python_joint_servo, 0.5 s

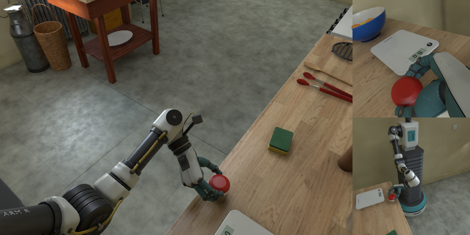R joints 35 4 71 120 109 -34, 530 -374 52, 38 -67 -63, -87 -50 0, 54, tips 17 10 124, 25 78 125, 7 80 125, -10 42 56, -22 42 51. Torso joints 433. Camera 152 -520 728, 55 43 -72, 62 -79 0
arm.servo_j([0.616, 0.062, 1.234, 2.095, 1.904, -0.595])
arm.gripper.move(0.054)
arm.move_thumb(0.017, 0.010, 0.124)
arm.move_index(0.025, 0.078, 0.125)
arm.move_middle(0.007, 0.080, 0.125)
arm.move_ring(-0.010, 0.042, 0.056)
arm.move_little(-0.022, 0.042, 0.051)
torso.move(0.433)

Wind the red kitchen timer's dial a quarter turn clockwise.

arm.servo_j([0.612, 0.064, 1.247, 2.104, 1.919, -0.607])
arm.gripper.move(0.062)
arm.move_thumb(0.017, 0.005, 0.125)
arm.move_index(0.025, 0.083, 0.125)
arm.move_middle(0.007, 0.084, 0.125)
arm.move_ring(-0.010, 0.043, 0.056)
